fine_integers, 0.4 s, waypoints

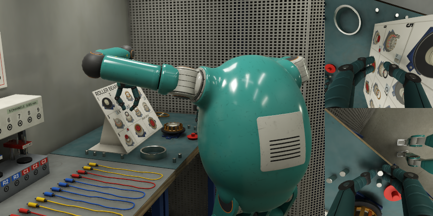R 416 -23 22, 0 0 -100, -100 0 0, 13, tips 0 -15 145, 12 15 146, -12 14 147. L 414 341 180, 0 1 -100, 54 84 1, 20, tips 0 19 146, 12 -17 147, -12 -18 147. Base. Camera -1209 794 577, 91 -34 -24, -36 -93 -3
41555,-2340,2228,-22237,22166,-56,1271,0,-1521,14519,1152,1490,14631,-1151,1429,14664,41411,34074,17977,8836,30130,130,1967,0,1905,14576,1152,-1734,14666,-1151,-1810,14654,0,0,0

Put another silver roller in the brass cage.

41562,-2341,2243,-22234,22165,-57,277,0,-1160,14523,1152,878,14633,-1152,808,14667,41410,34071,17977,8835,30131,131,1991,0,1901,14581,1152,-1769,14676,-1151,-1852,14648,1,1,-1
